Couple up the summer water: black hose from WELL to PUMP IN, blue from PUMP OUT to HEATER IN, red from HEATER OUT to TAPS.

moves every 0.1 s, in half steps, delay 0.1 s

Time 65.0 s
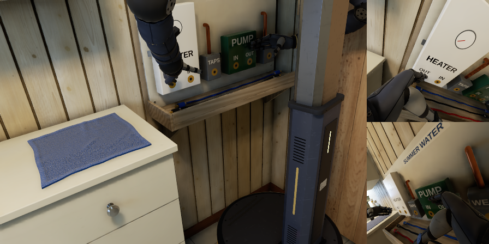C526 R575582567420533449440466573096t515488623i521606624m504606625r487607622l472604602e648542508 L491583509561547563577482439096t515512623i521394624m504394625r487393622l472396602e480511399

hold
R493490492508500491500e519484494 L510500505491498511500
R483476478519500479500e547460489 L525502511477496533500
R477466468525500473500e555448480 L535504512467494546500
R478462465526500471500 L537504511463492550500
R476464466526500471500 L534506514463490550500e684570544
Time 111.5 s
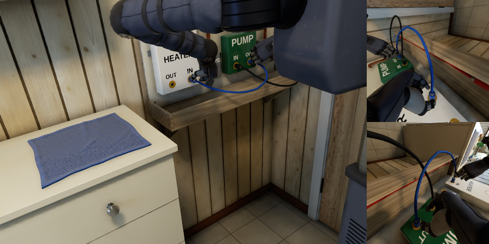C526 R568592568471553580421533449013t515527625i515567626m506543572r490541566l479539559e661560495 L501595528440553560420465450014t515473624i515432625m506457573r490460564l479461558e459524441

R450474422429514495500t500506500i500494500 L477500455468482445500t500495500i501505500l500500501
R435498441434510492500t500505500i501494500e461496517 L479514469469486449500t500496500i501505500e484456478
R428514454440508490500t500505500i501494500e414494532 L484520478470492453500t500496500i501505500e495458491
R439524467450506487500t500505500i501494500 L491518486474494460500t500496500i500505500e499480496
R449536472458502488500t500506500i500494500 L494522489476496466500t500496500i500505500e495522491
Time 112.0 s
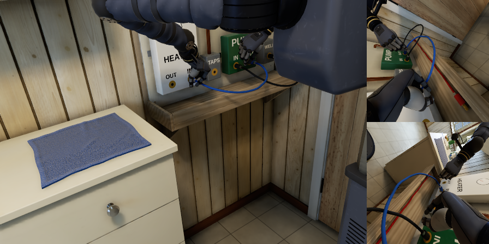C526 R553591549482590540416507446000t515537625i516557626m506544574r490540566l479539560e648557503 L497598517467588533416488447001t515465624i516441626m506457575r490460566l479461560e453513433

R455542477463502489500t500505500i500494500 L495528491476498466500t500496500i500505500e491558486
R458558480467502488500t500506498i501493498l500500499 L495540491477500461500t500495500i501505500e495586485
R468592485470502485500t501511496i502488496m500500497r500500497l500500498 L497568490473500456500t500495500i501505500
R480606490477500486500t501506498i501494498l501500497 L499580492474500460500t500496499i501504499m500500499
R492590494487500492500m500500497r500500497 L502574493486502477500t500491497i501510497m500500497r500499498l500500498
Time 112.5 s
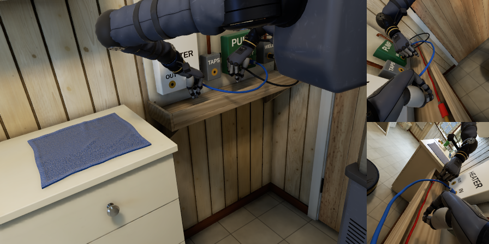C526 R543609543494599509415500447000t515542624i516552626m506544573r490541564l479539558e626558504 L497610514500599511416506447000t515459625i517446626m506457575r490460566l479461560e453529430

R501562497m500500497r500500497l501500497 L503554497t501490496i502511496r500500497l501500497
R506538498t501505498i501496498m500500497l500501498 L505536496500500500500t500495498i501506498m500500497
R502522499r500501498 L502522499m500500497r500500497l501500497
R499514503503500501500t500504498i501496499 L499514503t500496499i500504499m500500497r500500497
R494510508508500506500 L494510508505500503500m500500497r500499498l500499498
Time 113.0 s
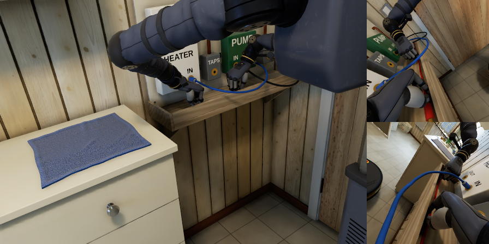C526 R543622542496600506415500447000t515542624i517553625m506544568r490541561l479540555e619562502 L497622513506600507416509447000t515459624i517448626m506457570r490460562l479461556e457541431

R488506521521500512500 L486506521511500507500t500494498i501506498m500500499
R481506533529500518500 L479506532514498510500t500490496i502512495m500499499r500499499l500499499e503500510
R477506539534500521500 L475506540516498512500t501487494i503515493m500499498r500499498l500499498e504498513
R485488530528506516500t500504499i500498499 L477494533512490511500t500489495i502512495m500500498l500500499e497486505
R501448508513516506500t500496500i499505500m500500502r500500502l500500502 L486466515505472509500t500500498i500502498m500501502r500500501l500500501e481444500
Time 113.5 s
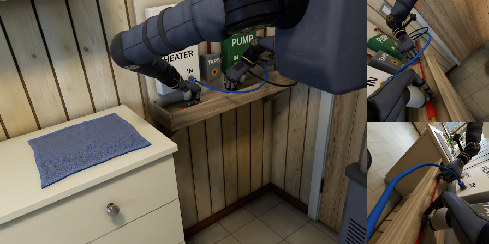C526 R538622549483595527415500447000t515541624i517552626m506544568r490541561l479540555e621565500 L493622520499598517416509446000t516457623i518448626m506456567r490459560l479459554e458542432

R510422493503520501500t500487500i498513500m500500505l500499504 L497448499499462504500t499513500i498489500m500500506l500500503e477418501
R513442487502518499500t500484500i498516500m500500506l500499504 L501462491499470503500t500518501i498483500m500500506r500503504l500500504e487428506
R508474493502514499500m500500502r500500502 L503486495501480502500m500500505r500502504e500452513
R503492497502512499500t500494500m500500501 L500500500501484502500t500509501i498491500m500500502
R502490499502514499500r500500502 L497500503501484502500i499497500m500500501l500500501
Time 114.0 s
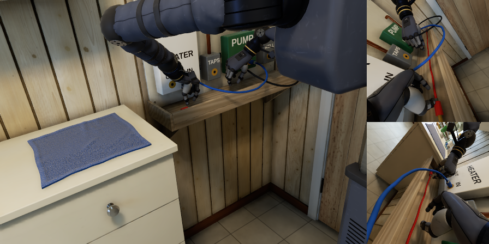C526 R540610548487594533408501460015t515526624i515568626m506544573r490541563l478539559e631564501 L492615521491598517432506427015t515474624i516432625m506457574r490461564l478460558e455527434

R505490496503514501500m500500501r500500502 L498500501499486503500r500499501
R507486496503512501500e512502498 L499496498499486503500r500499501l500501501e518452530
R507486496503512501500r500499501e516500503 L501496496498486501500r500499501
R505488496503512501500 L499498496498486501500e498494501
R503488497502512499500 L498500501501484502500t500499500l501501501e494506496
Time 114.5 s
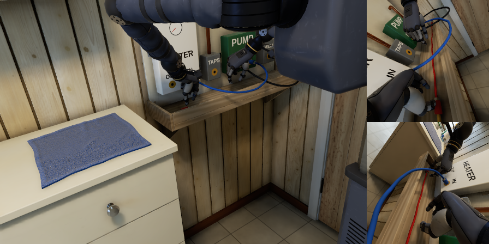C526 R542607548491593536404501472017t515525624i515569626m506544574r490541566l479539559e635564500 L491615520487598515441504419018t515476624i515431625m507456574r490460566l478460559e458516440

R503486497502512499500 L499498503501484502500
R508480493504522501500 L500498500499474503500
R515466489509538501500 L496498499500456506500
R518454484511548501500 L489496499501440510500
R517452486511546503500 L487496500501430510500
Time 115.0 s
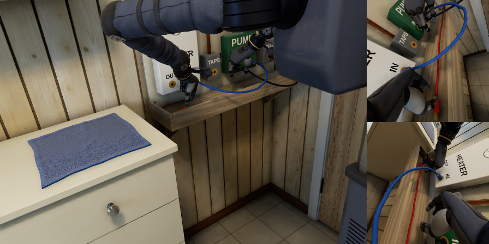C526 R544600546500591542400502495017t515525624i515569626m506544574r490540566l479539559e640565499 L490614520480597510466502406017t515475624i515431625m507456574r490460566l479461560e455525435

R513462489509540503500 L490496503499424511500e525536526
R509476495504528501500 L490500503500420513500e537524543
R506486498502516499500 L490500503500422513500e546522552
R502494499502508499500 L492500502499436511500e544520547
L494498502499450509500e536514535
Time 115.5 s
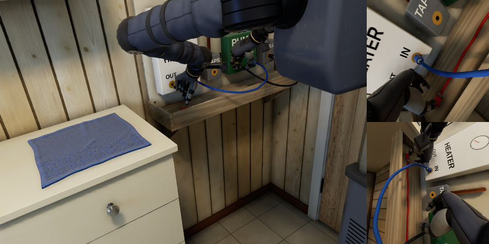C526 R547593544510588546402500522017t515525624i515569626m506544574r490540566l479539559e640567497 L487614520470595492534503406017t515475624i515431625m507456574r490460566l479461560e462535441

L497500499497468505500
R502500499 L499502498499482503500
L498500501501492502500
hold
hold
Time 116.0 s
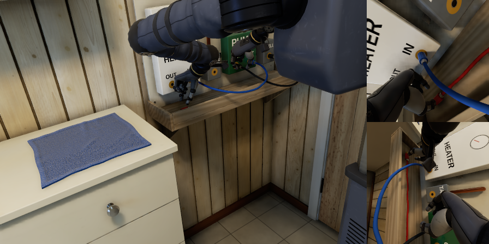C526 R547593544511588546403500522017t515525624i515569626m506544574r490540566l479539559e640568497 L486613520469594485553504415017t515475624i515431625m507456574r490460566l479461560e468537446

hold
L504514492500494500500
L506530486500488500500
L503540489
L501538496500496500500t500496500i500503500
L500526500t500495500i500504500
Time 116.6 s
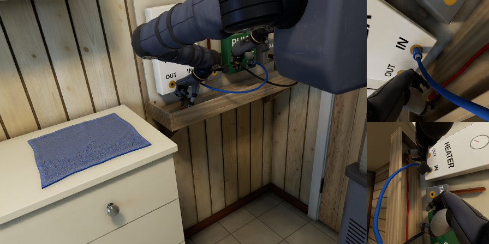C526 R548593544511588546403500522017t515525624i515569626m506544574r490540566l479539559e640568497 L486619518470594483557504418017t515475624i515431625m507456574r490460566l479461560e469541447

L500514500i500504500
Lt500496500i500504500
Lt500496500i500504500
Lt500496500i500504500
Lt501495500
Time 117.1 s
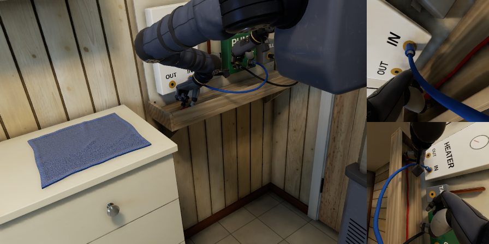C526 R548592544511588546403500522017t515525624i515569626m506544574r490540566l479539559e640567497 L487622518470594483558504419010t514470625i515436626m507456574r490460566l479461560e471543447

L495498497499502503500t502493498i501507498l500500499
L479468488494504508500t502485495i502514495m500500497r500500497l500500498e484472497
L460436475490508514500t502483494i503517494l501500497e467450488
L445424465488508516500t501485495i502514495m500500497r500500497e457446476
L436434458490506516500t500492498i501508498m500500497r500500497l501499497e453452465
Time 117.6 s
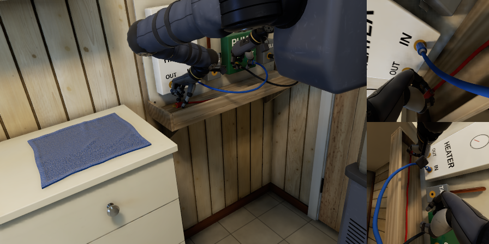C526 R547593544511588546403500522017t515525624i515569626m506544574r490540566l479539559e640567497 L482615515465592481555504417007t515468624i515438625m507456572r490460564l479461558e467538446

L429444456494504514500t500491497m500500497r500500497e452458457
R498502501500504500500 L424452453495502512500m500500497r500500497l500500498e455462451
R494516508502526499500 L423454451495500510500t501489497i502511497m500500497r500500497l500500498
R490530514503550501500 L423454451495500510500t501487496i502513495m500500497l500500498
R485538518504562501500 L421456452495500512500t502489497i502512496m500500497r500499497l500499498
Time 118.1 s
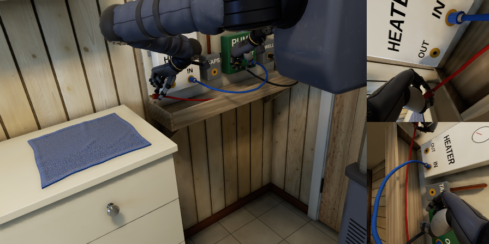C526 R547595545516588545406500534017t515525624i515569626m506544574r490540566l479539559e638569496 L461599502452585476552505415007t514468624i515438625m507456567r490460559l479461554e454526433

R485538519504566501500 L421456452495500512500t501492498i501508498m500500497l500499498
R486544521504566501500 L421456452495500512500t501490497i501510497e469466436
R486548523506562500500e418512480 L426458452495500510500t501488496i502512496m500499498r499499499l500499499
R486550523504546501500 L439464461497500509500t501486496i502514495l500499499
R488546521504528501500 L453470471498500507500t502484495i503516495r500498499
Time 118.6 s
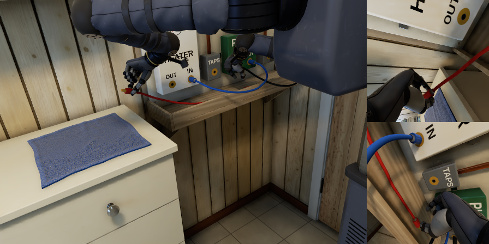C526 R544606551538587532440497580017t515525624i515569626m506544574r490540566l479539559e618576491 L440587489444578474551507414007t515469624i515438625m507455563r490459557l478459551e445518417

R494538513502512499500 L470482480497500505500t501486496i502513496
R496522508 L484488490t501492498i501507498
R497510505 L494496496
Li501508498r499499500
R500500500
